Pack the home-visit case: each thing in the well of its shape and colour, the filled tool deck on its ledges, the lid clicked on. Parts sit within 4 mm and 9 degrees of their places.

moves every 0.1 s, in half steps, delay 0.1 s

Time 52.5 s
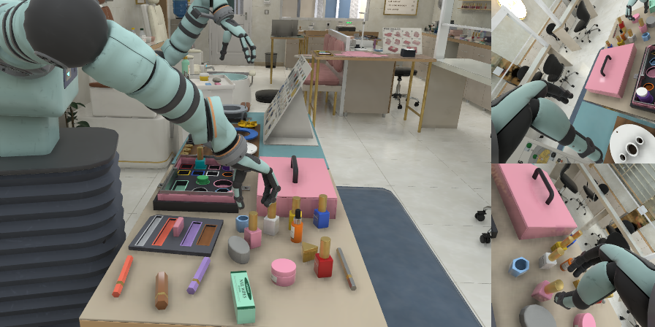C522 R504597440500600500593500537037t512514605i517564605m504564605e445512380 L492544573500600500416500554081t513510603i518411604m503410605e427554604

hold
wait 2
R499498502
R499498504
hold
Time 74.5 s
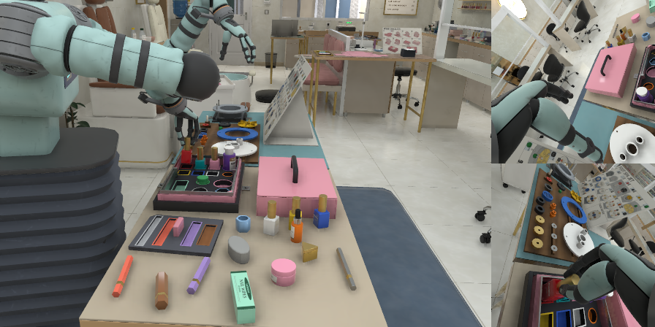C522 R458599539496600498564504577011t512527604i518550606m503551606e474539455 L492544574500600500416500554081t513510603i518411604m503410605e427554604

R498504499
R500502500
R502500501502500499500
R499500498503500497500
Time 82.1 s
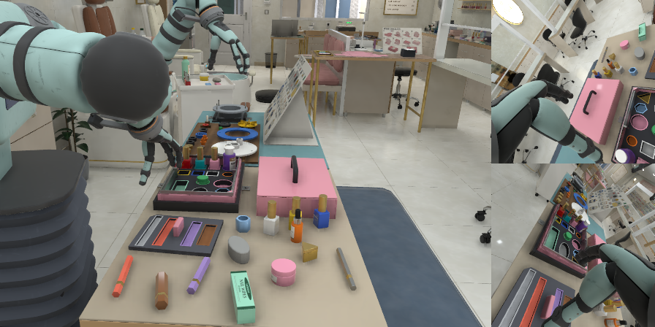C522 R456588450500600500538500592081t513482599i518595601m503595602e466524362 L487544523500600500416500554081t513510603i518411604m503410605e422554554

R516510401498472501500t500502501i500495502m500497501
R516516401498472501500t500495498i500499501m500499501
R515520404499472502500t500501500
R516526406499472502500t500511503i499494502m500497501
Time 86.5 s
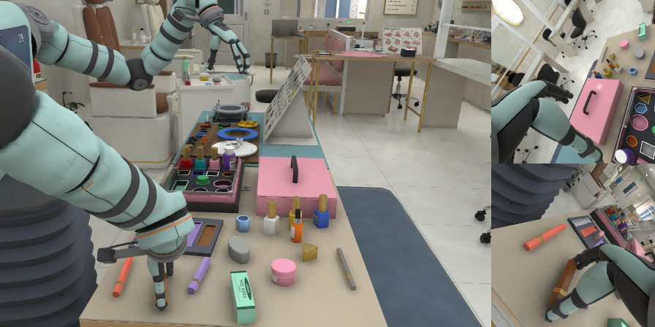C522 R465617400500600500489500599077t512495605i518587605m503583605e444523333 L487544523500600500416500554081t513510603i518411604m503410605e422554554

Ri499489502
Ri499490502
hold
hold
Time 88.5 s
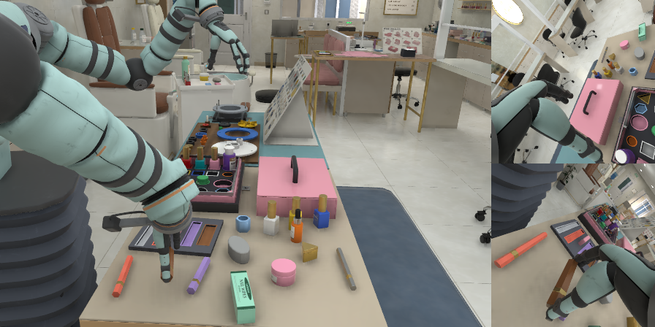C522 R468608408500600501495499600080t512496605i518586605m503590604e447517335 L487544523500600500416500554081t513510603i518411604m503410605e422554554

R533488603504520499500e575472597
R530494602504520499500e564484596
R527498598504520499500e543524567
R523502585504518499500
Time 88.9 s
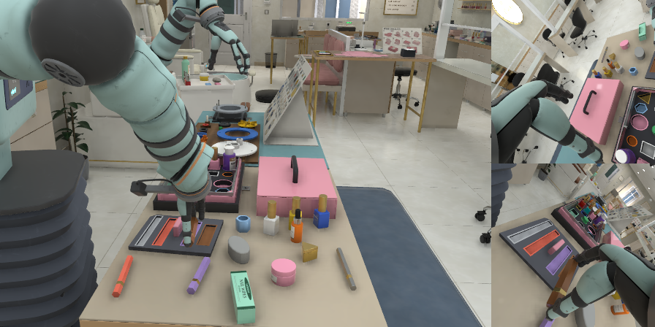C522 R475605430499600503509497600080t512496605i518586605m503590604e461512354 L487544523500600500416500554081t513510603i518411604m503410605e422554554

R522510566503516497500
R515518542503510497500
R506520519
R500512506501502498500
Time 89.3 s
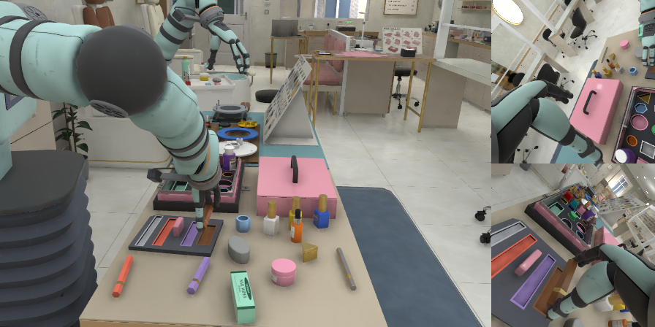C522 R480608446500600505520495598080t512496605i518586605m503590604e466523362 L487544523500600500416500554081t513510603i518411604m503410605e422554554

hold
hold
R498498499
hold
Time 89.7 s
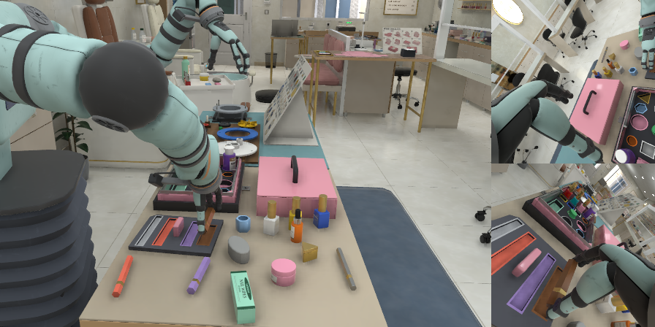C522 R480609447501600505521495598080t512496605i518586605m503590604e466526362 L487544523500600500416500554081t513510603i518411604m503410605e422554554

hold
R498498499
hold
R498498499
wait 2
R498504499498502501500
R498512501
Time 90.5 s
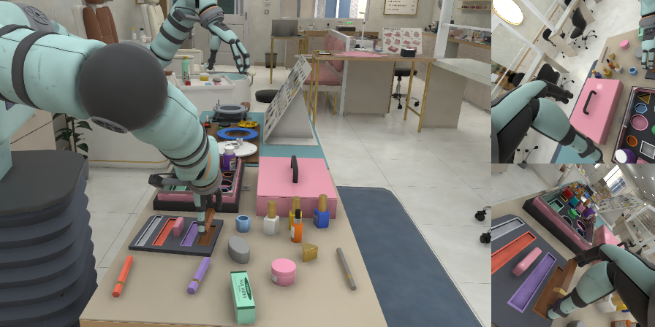C522 R481610446501600505521495598080t512496605i518586605m503590604e466526361 L487544523500600500416500554081t513510603i518411604m503410605e422554554

R498514501498500501500
R496512501498500501500
R498510499
R498506499
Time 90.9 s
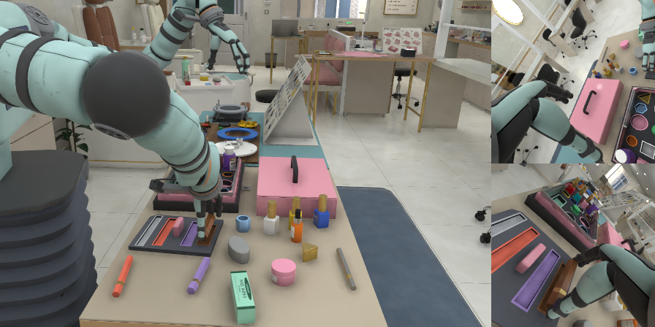C522 R480613446500600503521497598080t512496605i518586605m503590604e466528363 L487544523500600500416500554081t513510603i518411604m503410605e422554554

R498504499
R498502499
hold
R497498497498500501500
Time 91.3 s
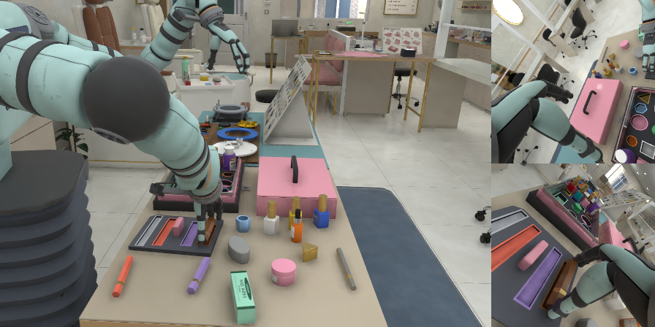C522 R481615446500600503522497598080t512496605i518586605m503590604e466530363 L487544523500600500416500554081t513510603i518411604m503410605e422554554

R498502499494500502500
R497504503490500501500
R497502503492500500500
hold
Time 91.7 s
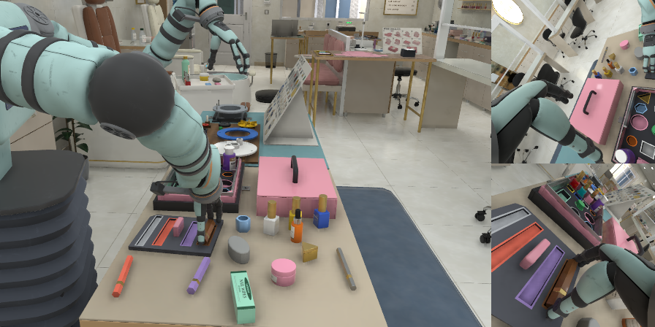C522 R480616446499600498521502598080t512496605i518586605m503590604e467529365 L487544523500600500416500554081t513510603i518411604m503410605e422554554

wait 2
Rt500505501i500496501m500501500
Rt500501500i500499500m500501500
Rt500499500i500501500
Rt500498500i500501500m500502499
Rt500498499i500502499m500503498
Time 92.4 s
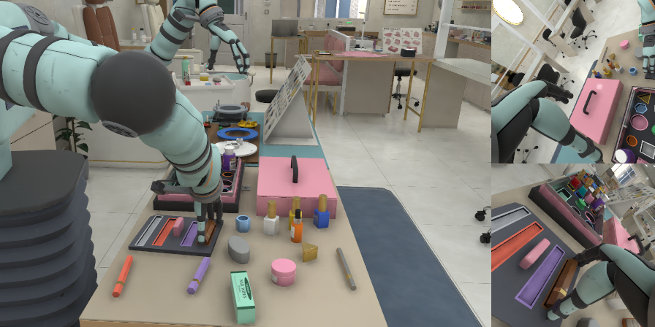C522 R480616446499600498522502598081t512494605i519588605m503591604e467529366 L487544523500600500416500554081t513510603i518411604m503410605e422554554

Rt500498499i500502499m500503497
Rt500491496i500510495m500509495
Rt500486493i499515491m500512493
Rt501487494i499515492m500509495
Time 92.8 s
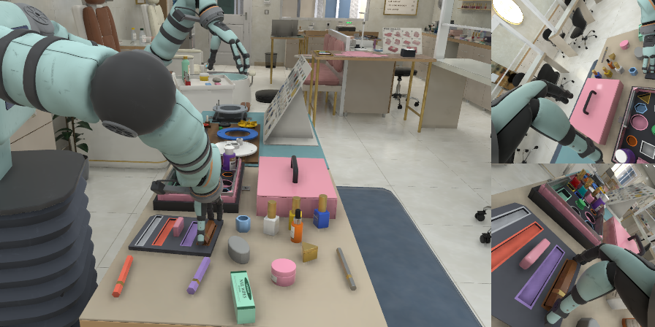C522 R480616446499600498522502598081t512488602i518591603m503597600e467529366 L487544523500600500416500554081t513510603i518411604m503410605e422554554

Ri500509494m500503498
Rt501497498i500502498m501499501
Rt501498498i500499500
Rt499499498
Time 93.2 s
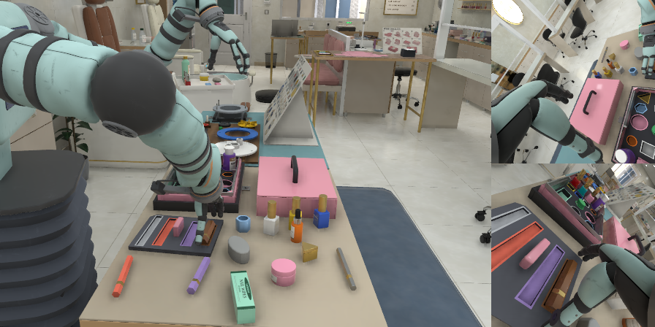C522 R480616446499600498522502598081t513478597i518602597m503603597e467529365 L487544523500600500416500554081t513510603i518411604m503410605e422554554

Rt499500499m500499500
R498490499
R498478499
R496472487
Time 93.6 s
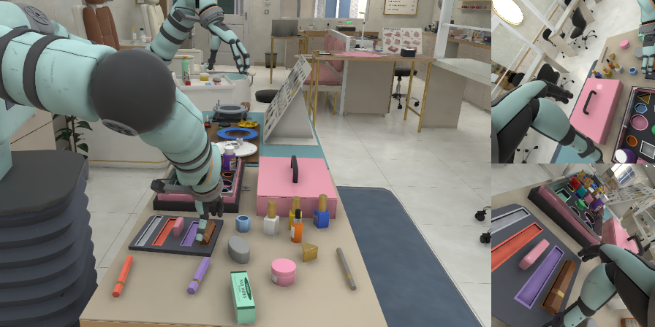C522 R481615446499600498522502598081t512478596i518602597m504601598e467528365 L487544523500600500416500554081t513510603i518411604m503410605e422554554

R495470464500502500500
R496474439
R495484420502502499500
R496492409
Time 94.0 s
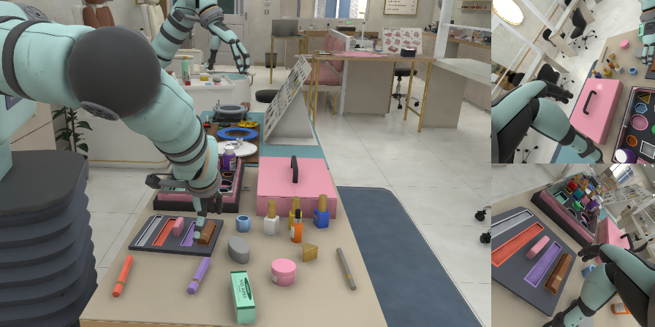C522 R480609436500600498523502597081t512478596i518602597m504601598e464522358 L487544524500600500416500554081t513510603i518411604m503410605e422554554

R495498407501502502500
R496502418501504502500
R496508432500504500500e473492464
R496514451e476514468
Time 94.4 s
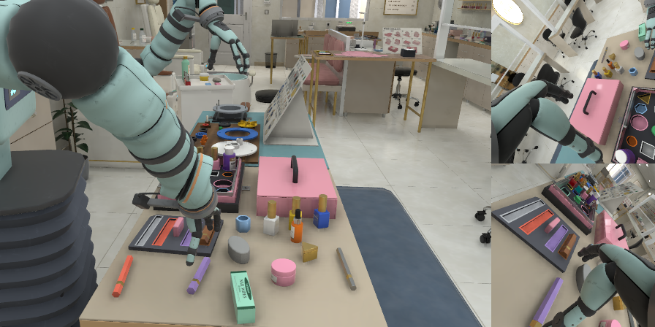C522 R480610417499600500525500597081t512478596i518602597m504601598e457515347 L487544523500600500416500554081t513510603i518411604m503410605e422554554

R495518470500500500500
R496514487
R497506497
hold
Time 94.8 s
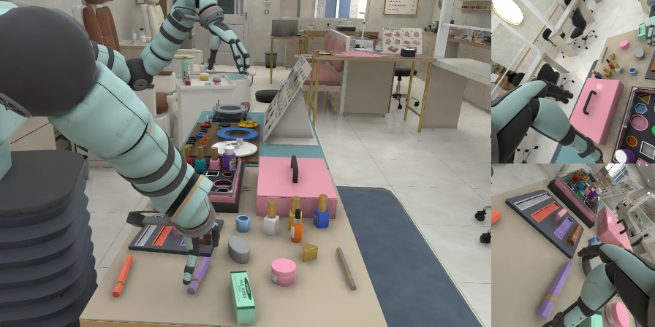C522 R480613411500600500525500597081t512478596i518602597m504601598e453517342 L487544523500600500416500554081t513510603i518411604m503410605e422554554

hold
hold
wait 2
R497496503
hold
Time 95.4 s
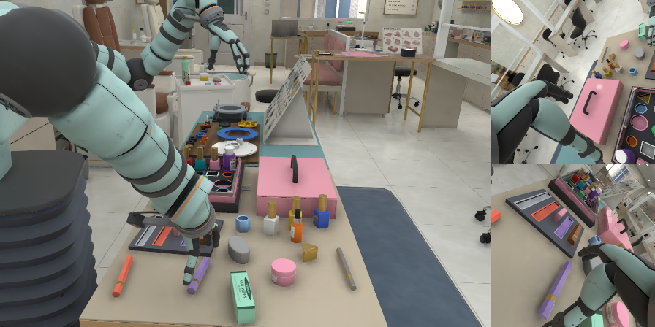C522 R480613411499600500525500597081t512478596i518602597m504601598e454517342 L487544523500600500416500554081t513510603i518411604m503410605e422554554

hold
hold
R498508501
R498520501
R496522501
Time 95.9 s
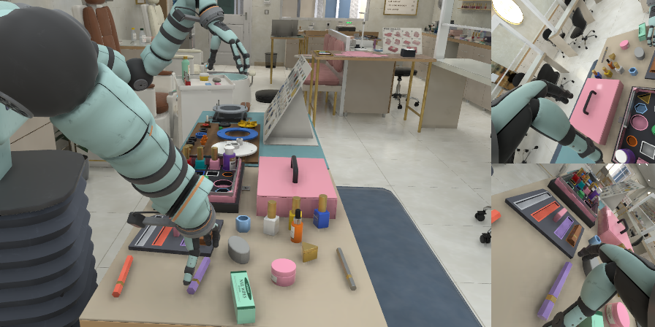C522 R480614412499600500525500597081t512478596i518602597m504601598e454518343 L487544523500600500416500554081t513510603i518411604m503410605e422554554

R496518501
hold
hold
hold
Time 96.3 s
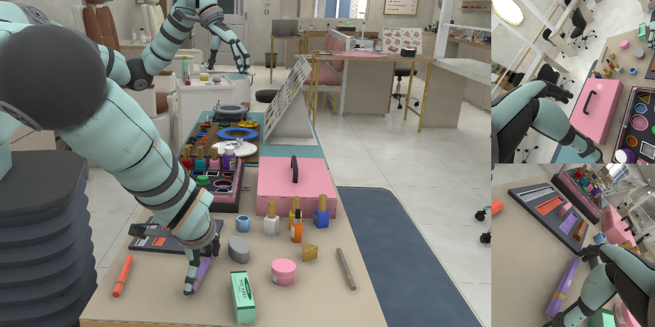C522 R480618412499600500525500597081t512478596i518602597m504601598e455521344 L487544523500600500416500554081t513510603i518411604m503410605e422554554

R496498501t500504503i500493504m500495503
Rt500510507i500488508m500490507
Ri500490506m500491506
Rt500502500i500498500m500501499
Rt501509503i500493503m500497501
